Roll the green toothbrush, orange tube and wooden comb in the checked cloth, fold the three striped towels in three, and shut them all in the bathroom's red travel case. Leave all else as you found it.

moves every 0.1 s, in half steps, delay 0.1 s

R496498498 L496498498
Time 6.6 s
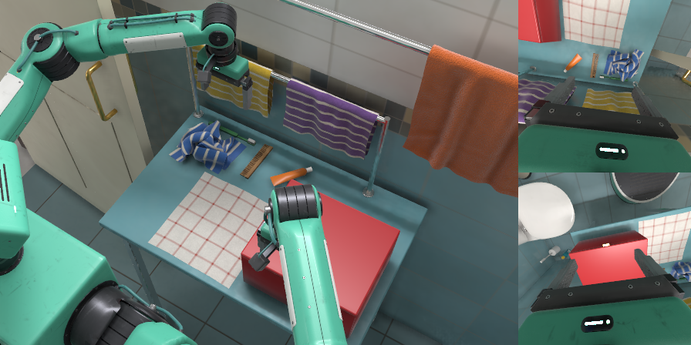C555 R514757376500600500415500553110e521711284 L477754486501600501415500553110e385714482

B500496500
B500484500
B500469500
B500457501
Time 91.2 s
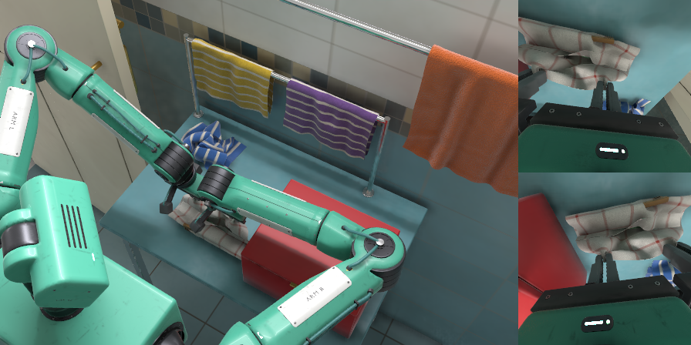C555 R483811436514597522415500552008e554750376 L457810452514597522414500552007e378708473

R499498497 L499498497
hold
hold
hold
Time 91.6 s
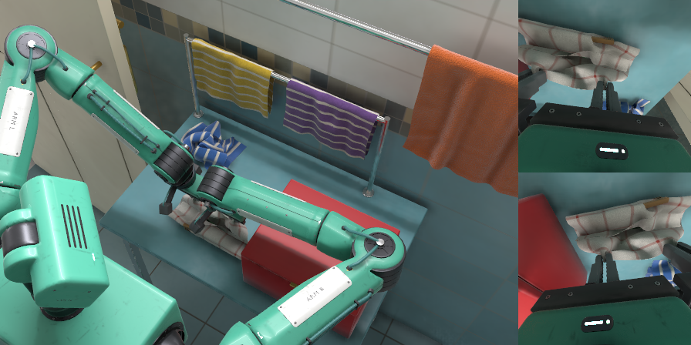C555 R483811436514597522415500552008e554750376 L457810452513597522414500552007e378708473

hold
R497498492503500497500 L496498494505500498500
R493498486509500495500 L492498490510500493500
R490498482515500491500 L488500483513500491500
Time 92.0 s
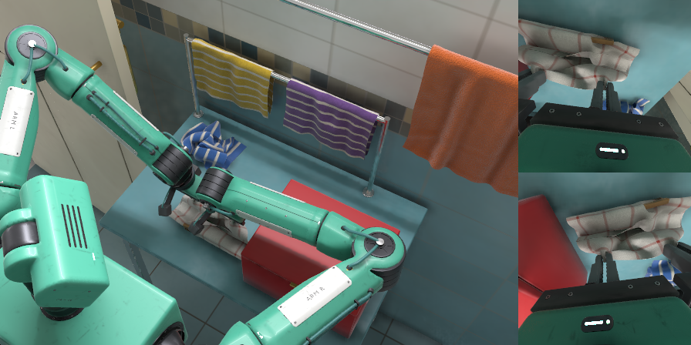C555 R482811435515596524415500552008e554750376 L456810451515596524414500552007e379708473

R490500478518500489500 L485500480518500490500
R488500477518498489500 L484500477518500489500
R488500477518498489500 L486500478518502489500
R486500478518500489500 L486500478518500489500e522506499
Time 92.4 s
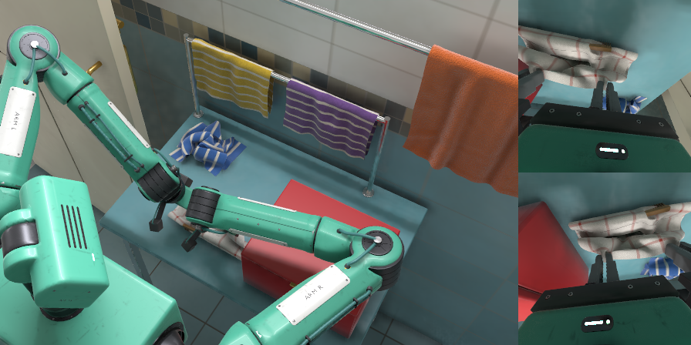C555 R480811431522591536414500551008e553750376 L453810447522591536415501552007e380708473

R488500479518500489500 L486502478518500489500e529508500
R488502477518500489500 L488502479518500489500
R488506477518500489500 L488504479518500489500
R488508479517500488500 L488508479520500489500e530546511
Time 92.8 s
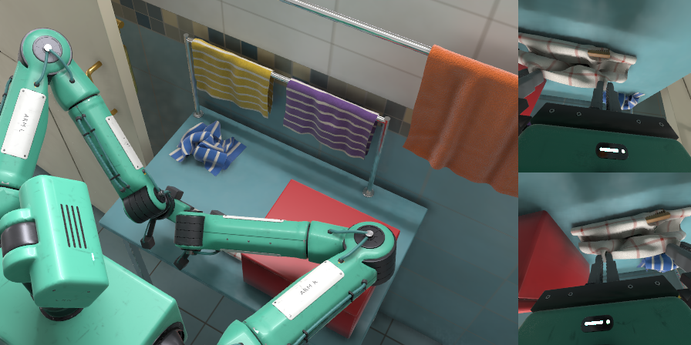C555 R477812427529582549414500551008e551751379 L451811443530583548415501552007e385710473

R487508481517500488500e473496530 L488510479520500489500e526570516
R487510481518500489500e466478535 L489510482518500489500e519580515
R489512482518502489500e460474539 L489512482519500487500e522578514
R489514480518502489500e454478543 L489514480519500487500e539568502
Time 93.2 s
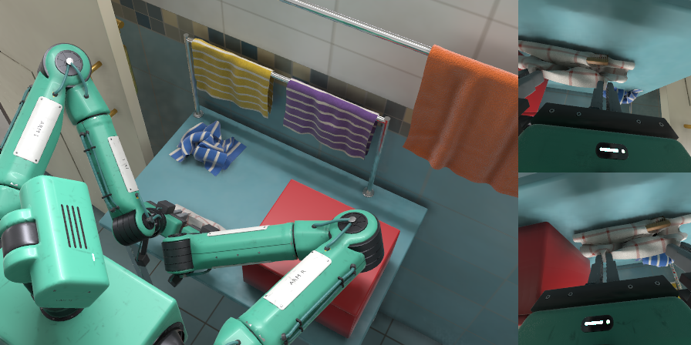C555 R475814423536572559414501552008e545750386 L448813439536572559415500552007e391723475

R489514480518500489500 L491516481518500489500
R490514482516500490500 L492516483518500490500
R493514486513500491500e451490535 L493514486515500491500
R494510489510500492500e456474535 L494508489512500492500
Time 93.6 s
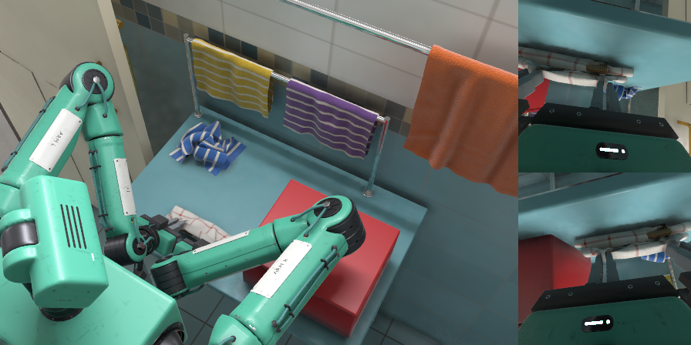C555 R473818419542561567415501552008e536750394 L446817436542561568415501552007e400736475

R494506493507500494500e470482522 L493504492509500495500
Re488494508 L496502494
hold
L499500497
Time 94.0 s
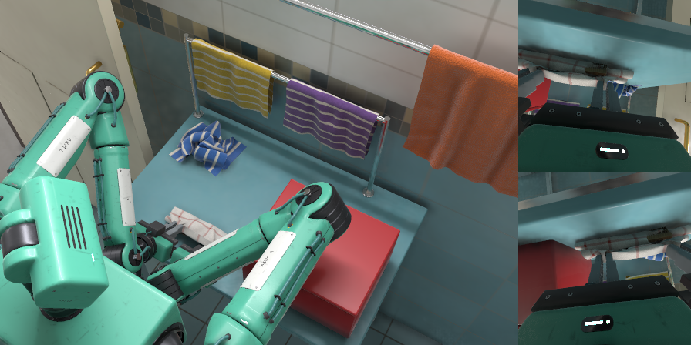C555 R472819418543556570415501552008e528746399 L445818435544556570415501552007e405741473

R499500497502500501500
hold
hold
hold
R499498497500500500518 L501498498500500500519
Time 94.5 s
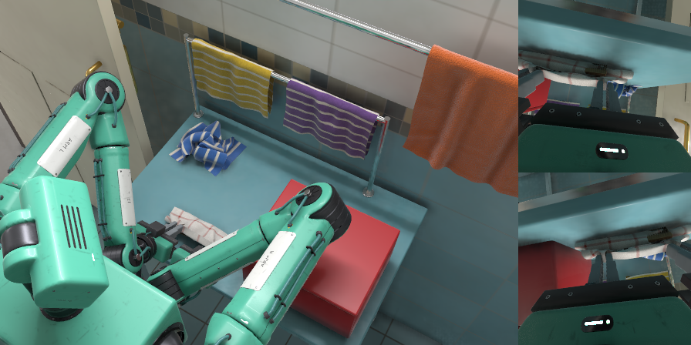C555 R472819418543556571415500552008e528746399 L445818434543556570415500552007e405741473

hold
hold
hold
hold
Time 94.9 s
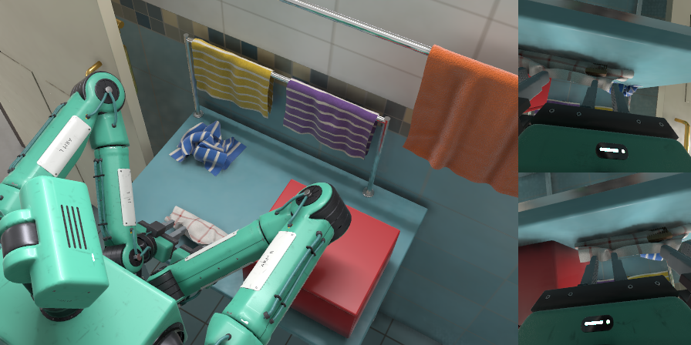C555 R472819418543556571415500552026e528746399 L445818434543556570415500552026e405741473

hold
hold
R495494491495500502503e502488501 L498498499501500498503
R492490483491500505500e500474500 L499498497501500498503
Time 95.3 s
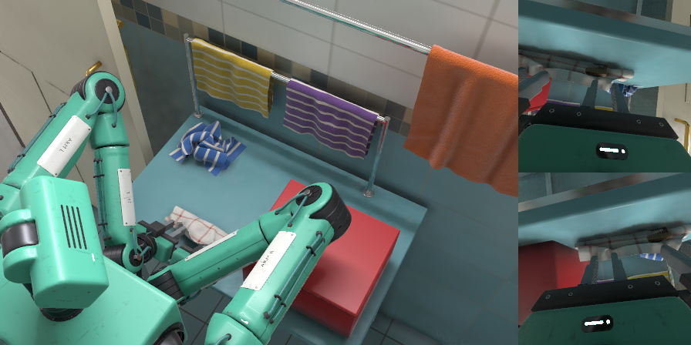C555 R472819418543557570415501552026e528746399 L445818434544556570415501552026e405741473

R493492486494500504500 L499498497500500500500
R499496493497500501497
R501498498
hold
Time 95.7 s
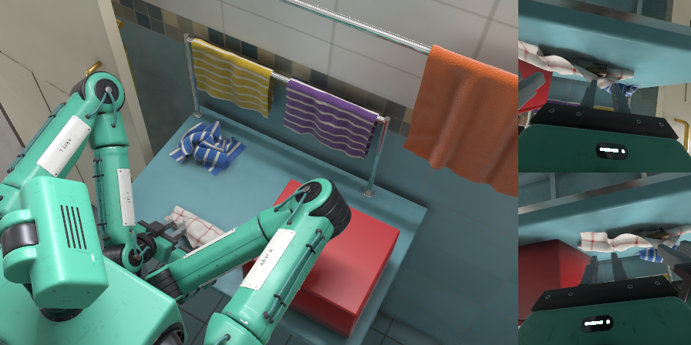C555 R471818416542560568414501552026e528743400 L445818434544556570415501552029e405741473

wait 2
L499500497
R498500499500500500503e500498500 Le500498500
Re499496502 Le503494499
Re499494502 Le503494499
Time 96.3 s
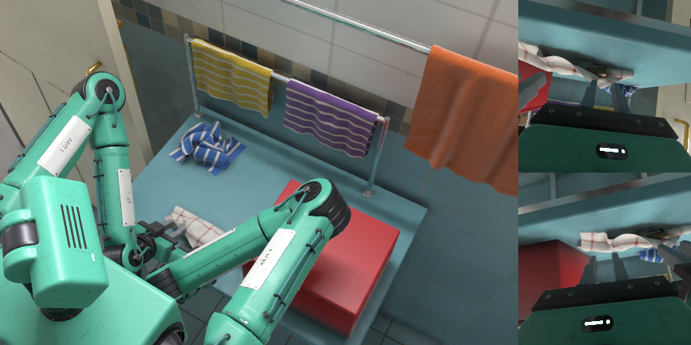C555 R471818416542560568414501552029e528743400 L445818434544556570415501552029e405741473

R501500498e497494501 Le503496499
Re497492501 L499502497e504496500
Re496490500 Le504494500
Re495490502 Le503492497
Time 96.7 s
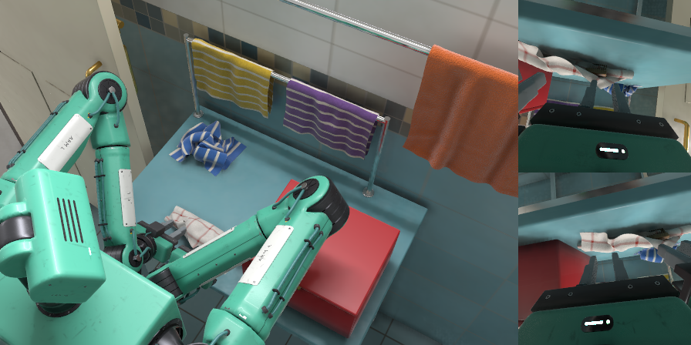C555 R471818416542560568415501552029e527742400 L445819434544556570415501552029e407740473

Re495490502 Le503490497
Re496492500 Le503490497
Re496488500 Le502490496
Re493486501 Le504488495
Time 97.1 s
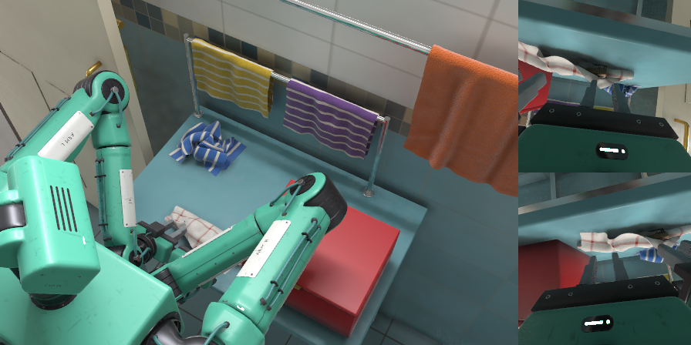C555 R471818416542560568415501552029e525740401 L445819434544556571415501552029e408739472

Re494488499 Le504490495
Re496490500 Le502488496
Re496488498 Le502488496
Re495488498 Le502488496
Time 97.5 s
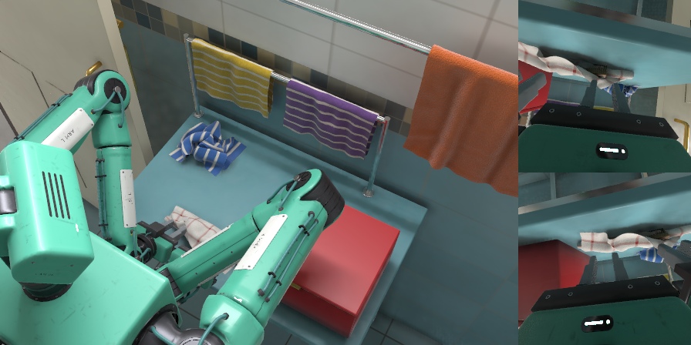C555 R471818416542560568415501552029e524737401 L445819434544556570415501552029e409737471

R499498497e494486499 L499498497e502486495
Re494486499 Le502486495
Re495488498 L499496497e502486495
Re497490497 Le500488496
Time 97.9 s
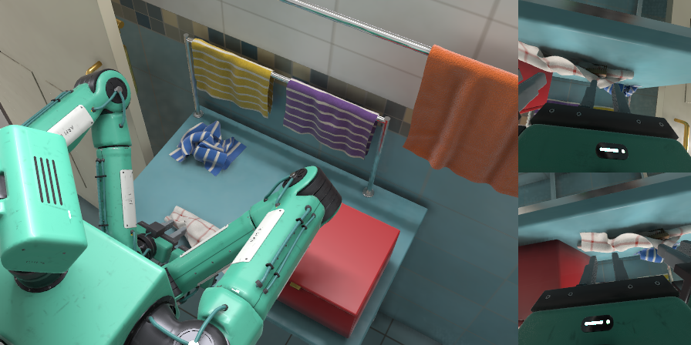C555 R471818416542560568414501552029e522735401 L445819434544556571415501552029e410735469

R499498497
hold
hold
hold
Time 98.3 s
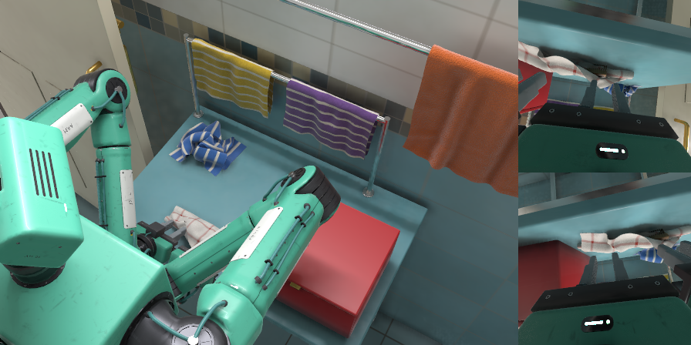C555 R471818416542560568414501552029e521734401 L445819434544556570415501552029e410734469

hold
R498494495497502501507 L494506489495500502522e478514505
R498488490494502504500 L489516480489500506500e457528512
R497484488490500507496 L485516476483500512495e445528515
R499478487487500509497 L486510474481500513482e443518518
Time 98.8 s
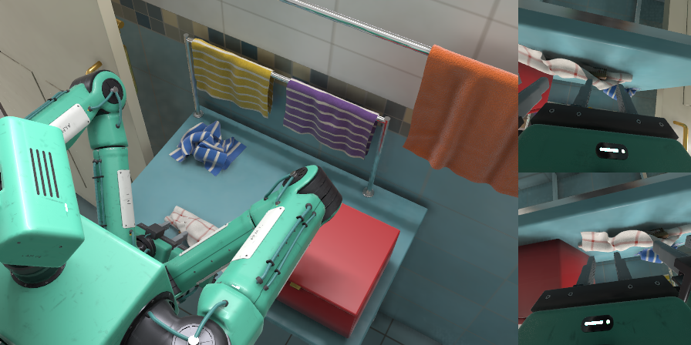C555 R471817415541562566415501552036e522733401 L444820432542560568415501552051e406737470

R499470488484500510500 L487500476478502514500e438506520
R500466489482500511503 L490490482476502515500e436496520
R501464492482500511500 L493484490477502516500e436490520
R502466495484500510500 L495480496480502515505e439488519
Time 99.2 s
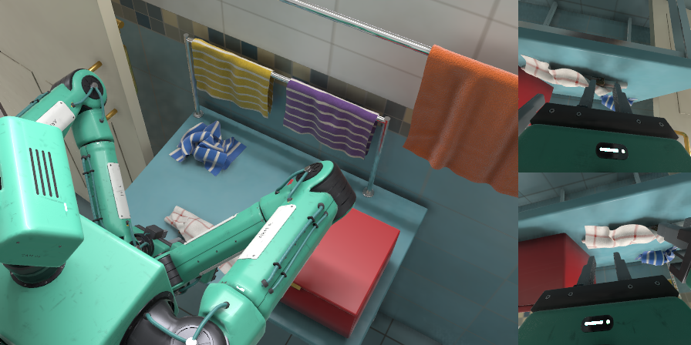C555 R471811413536573558415501552035e529725398 L442821428535574557415500552033e393739474

R504468495485500509500 L497476501482506516500e443484514
R504468495487500509503 L498474504484510517503e450476515
R504468495488500508500 L499470506485514518500e466460513
R504470495489500506500 L501468507487518518500
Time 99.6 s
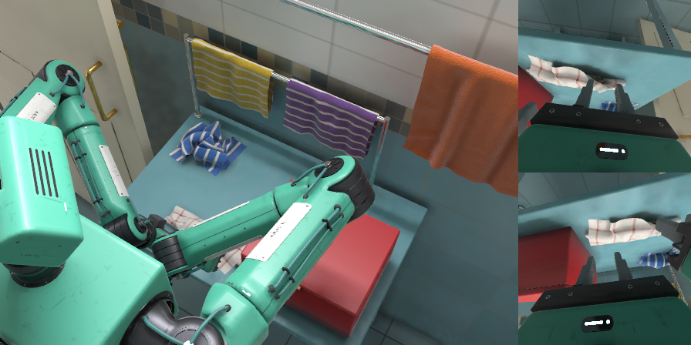C555 R471805412530581549415500552038e536716394 L441816428527585544417497556041e382736477

R504470495490500507500 L501468507487520518500
R506472496490500507503 L499472506490520517505
R505472494490500507500 L499476506491518516500
R505472494490500507500 L500478509489518515503
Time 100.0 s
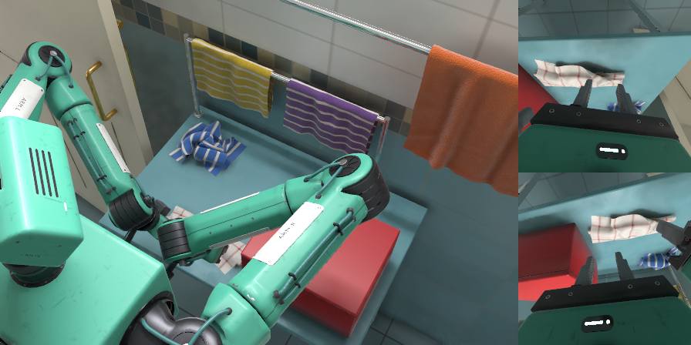C555 R473798411526587543415500552041e541709390 L441810430521592533427492568046e378724479

R505472494490502507500 L500480509490520513500
R506472496490504507500 L500482509492520512503
R509474495492504507500 L499484508492520512500
R509474495493504506500 L500484509492520512503
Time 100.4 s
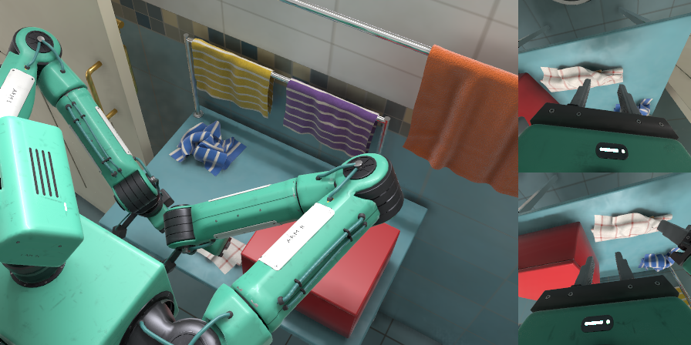C555 R474793411522591536415500553041e545703385 L441806432515596523439491578052e375715480

R510474493493506506500 L500486509491522511500e496460498
R509474495492506507500 L500486509491524511503e496462498
R510474493494508508500 L500486511493524510500e497472497
R510474493495508506500 L501488512493524510503e496476498
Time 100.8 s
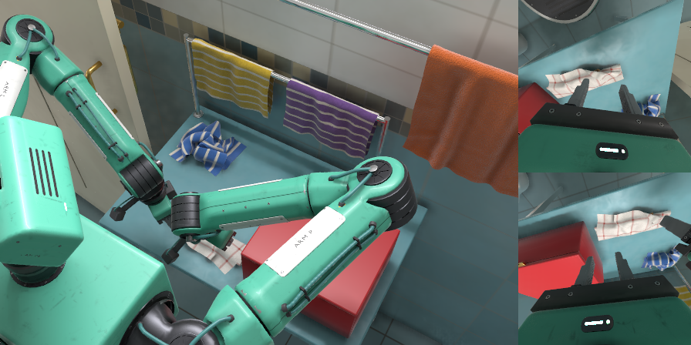C555 R476787410519594530418499557041e550699380 L441803434510598515454491588058e374707480

R510474493495508506500 L501490512494526508500e496478498
R509476495495510506500 L502490510495526506503
R509480495497510507500 L500492509497524507500
R509482495498508505500 L500494509498522505500
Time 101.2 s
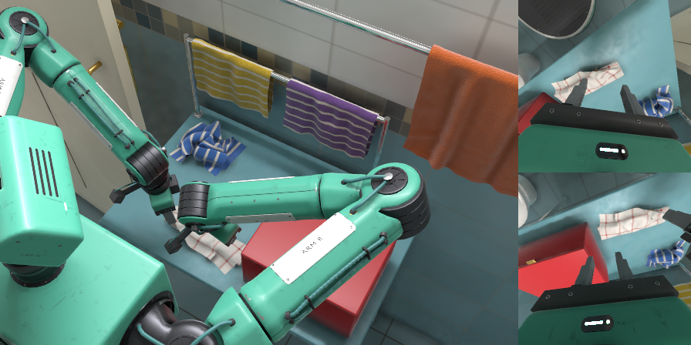C555 R478782409516596525422497562041e553696374 L442801437506599509472493596064e373702480

R507486494498506504500 L499496506497516503500
R504490495499504502500 L498498504497510503500
R502494496 L499498502499506502500
hold
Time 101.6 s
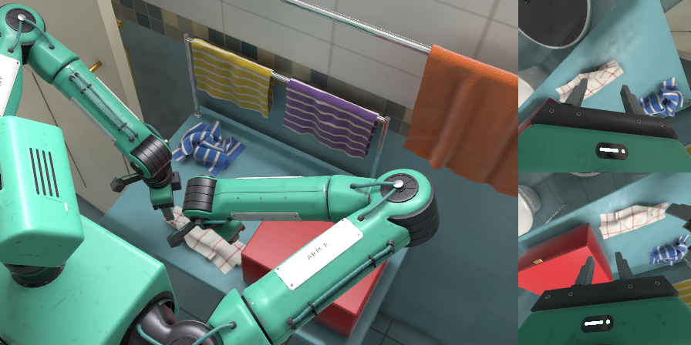C555 R480779408514596523425495566041e556694370 L442800439504600506485495599064e372701480

hold
R514496489498498499500 L511508500499508502491
R530492476498494499500 L523516502497516503472
R548490462498492499500e538488431 L535524500494522504500
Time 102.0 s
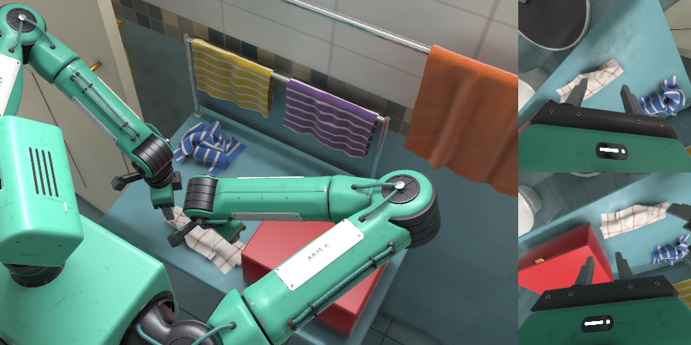C555 R481779407514597522425496566041e557694369 L443801439503600505488495599063e373701480

R558490454499490497500e540486417 L539528500494524504477
R562492449499488497500 L538532499496524505500
R562494451499488497500 L531534499497522503496
R556498457497492497500 L524532495497518501500e535518496
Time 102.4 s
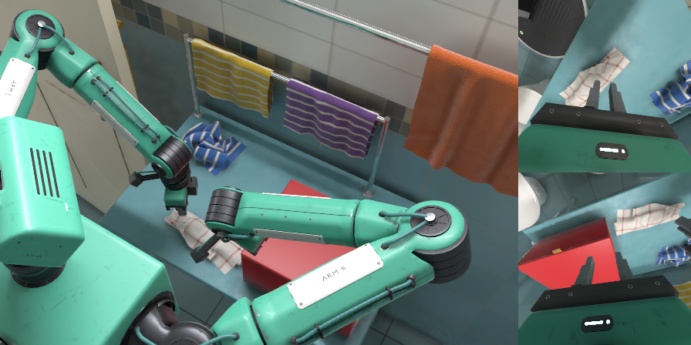C555 R493777399513597522420497560041e566692351 L451807440500600501505499600018e382705479

R533500475 L518530495500514500500
R508500493498498499500 L508518497501508498500
L500506500
hold
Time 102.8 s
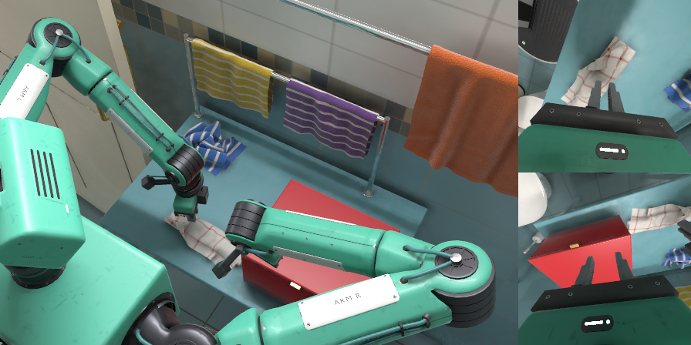C555 R501777393513597522417499556041e570693338 L455813439500600500516500599014e388708478

hold
L494506493
L489514491
R498498499 L484522486
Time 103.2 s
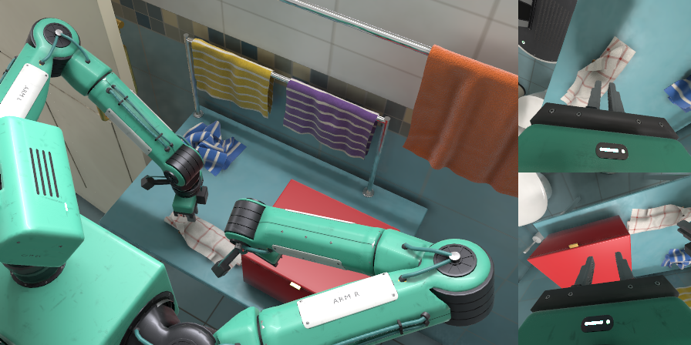C555 R501777393513597521417499556041e570693338 L455814439500600500516500599014e388709479

L481524485
L477524483
L475520482
L474514484e484528502
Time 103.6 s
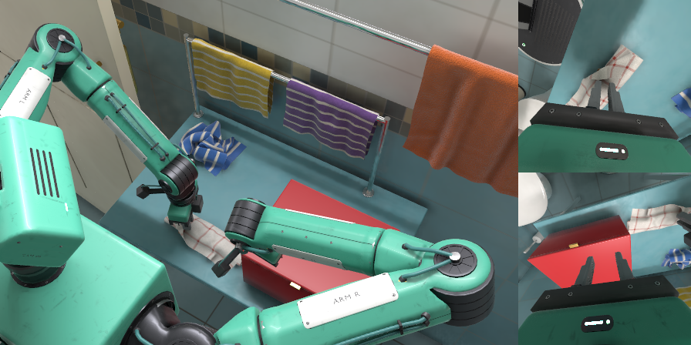C555 R501777393513597521417499556041e570693338 L451819436500600500516500599014e387713479

L472510483e472536503
L468508483e470528504
L465504484
L466506483
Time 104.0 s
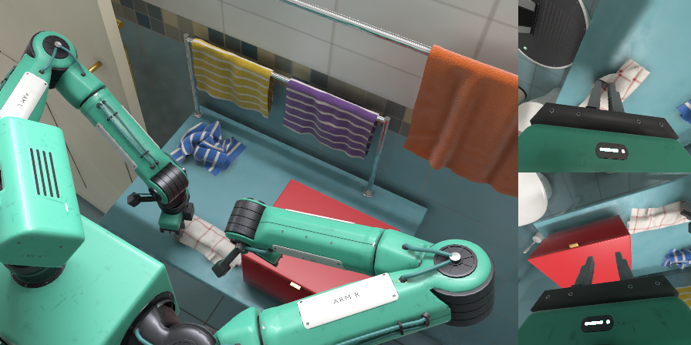C555 R501777393513597521417499556041e570693338 L445822433500600500516500599014e382719479

L468508483
L467514485
L472516485500502500507e478528499
L477504487500504500500
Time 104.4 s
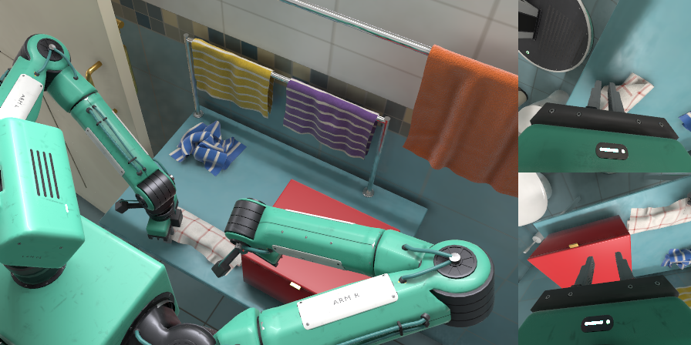C555 R501777393513597521417499556041e570693338 L438825429500600500516500599014e378721480

L484484491502508501507
L490468493502514501500
L492460494500516500509
L495460498500516500500
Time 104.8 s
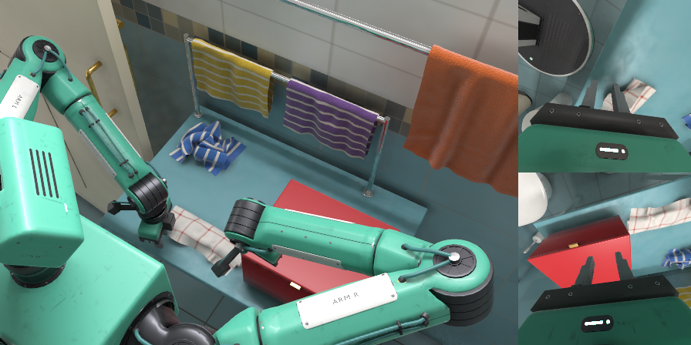C555 R501777393513597521417499556041e570693338 L435822427500600501522499597028e375721480

L497462501500516500511
L502466505500514500500
L505466509500512500511
L508468512499512502500
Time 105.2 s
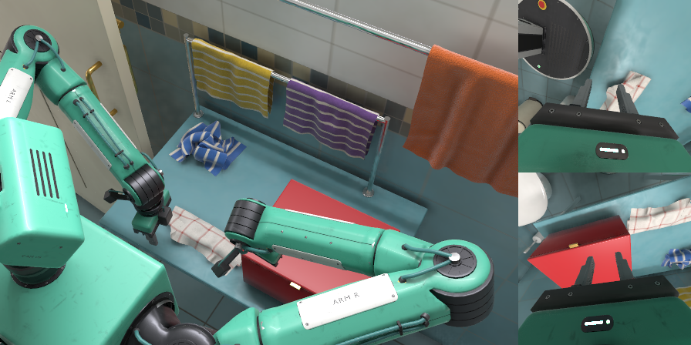C555 R501777393513597521417499556041e570693338 L435814428500600501533499594048e374714480

L510470516499512502508
L511474518500512500500
L510476518500508500503e498474499
L509482515500506500500e500476500
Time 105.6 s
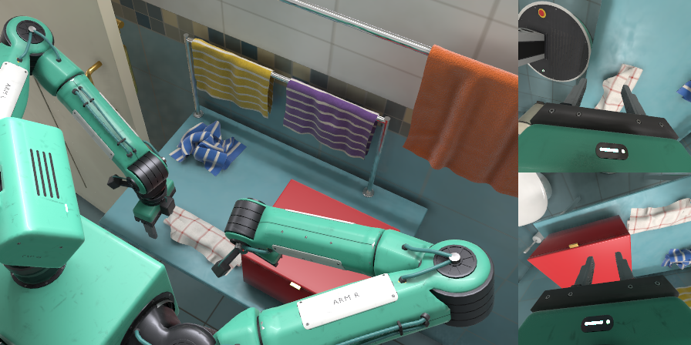C555 R501777393513597521417499556041e570693338 L437808431500600500542500591067e373708480

L507488510
L503494503500502500500
hold
hold
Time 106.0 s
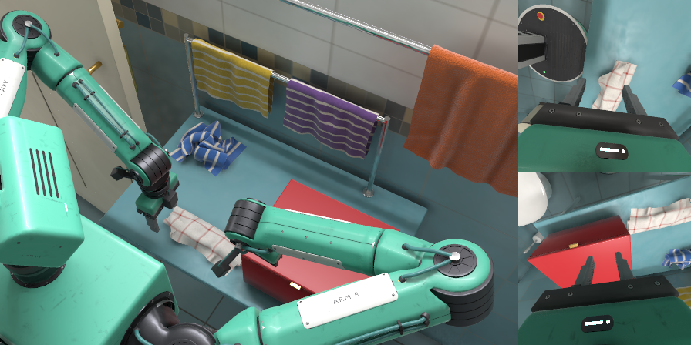C555 R501777393513597521417499556041e570693338 L439805434499600500545500589070e373705480

L498498499
R501498498
R508502493497500501500
R517504486494498504500
R527510479490496507500
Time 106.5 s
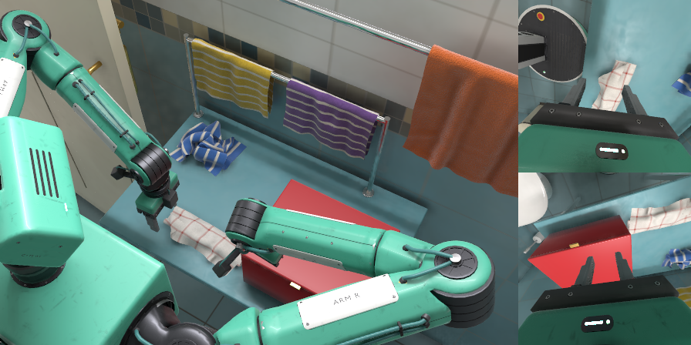C555 R502777393513597520417499556041e570693337 L439805434500600500545500589070e373705480

R533514475488496508500
R533518475489496506500
R530520476491496505500e507510455
R526522477495496502500
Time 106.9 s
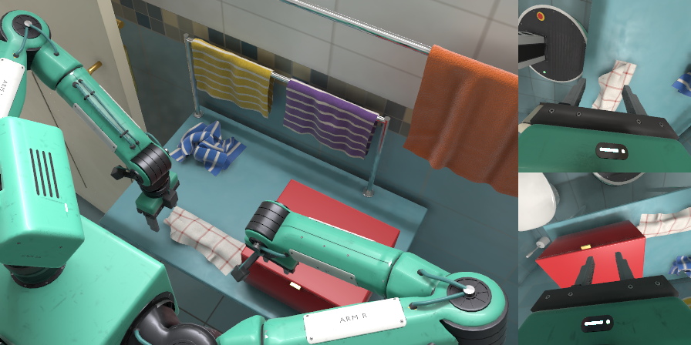C555 R509780388508599513416500554041e573696325 L439805434500600500545500589070e373705480

R524522476497498501500
R520524476497498501500
R514524480e503526473
R509518484498498499500e503530479
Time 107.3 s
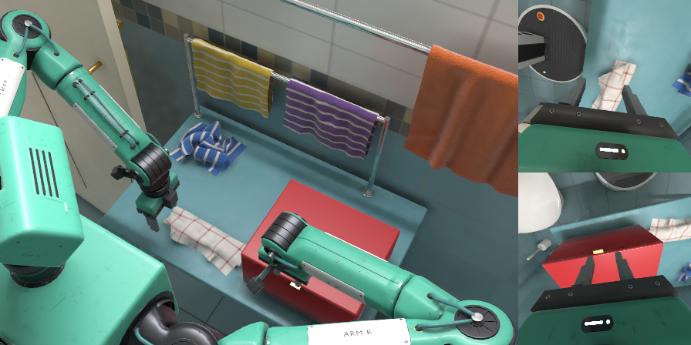C555 R515786383506599510414500552041e574699316 L439805434500600500545500589070e373705480

R503512488e502526486
R501506494e500514496
Re502500501
hold
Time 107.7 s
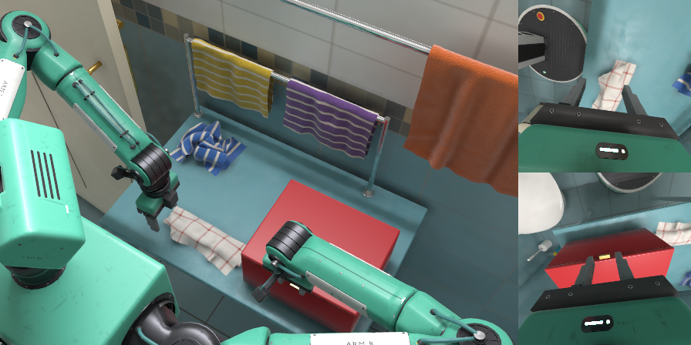C555 R516789380506599509414500551041e574704312 L439805434500600500545500589070e373705480

hold
hold
hold
hold
hold
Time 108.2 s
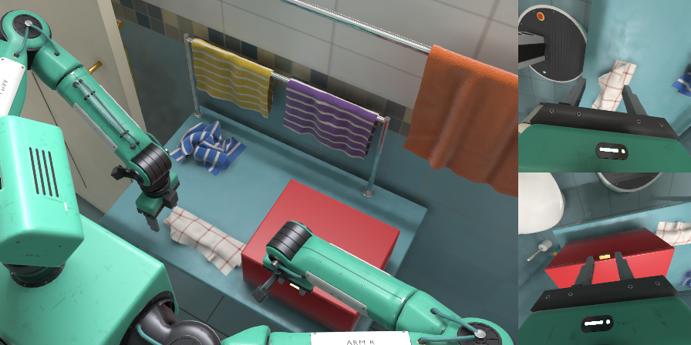C555 R516789380506599509414500551041e574704313 L439805434499600500545500589070e373705480

hold
R497504501
R497510501500500500497
R498518499
R498522499
R498522499
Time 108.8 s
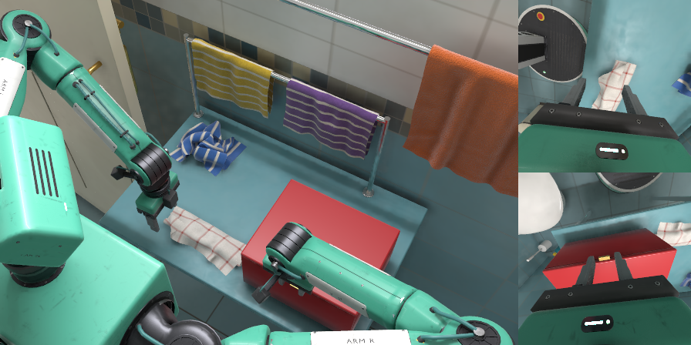C555 R516791381506599509414500551038e574705314 L439805434500600500545500589070e373705480

R498518499
R498512499
R498508499
R498504499
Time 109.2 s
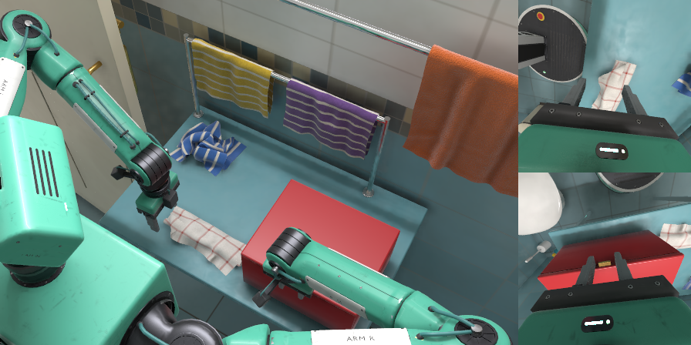C555 R516796381506599509414500551038e574707315 L439805434500600500545500589070e373705480

hold
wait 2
R500498500
R502498501
R501498503
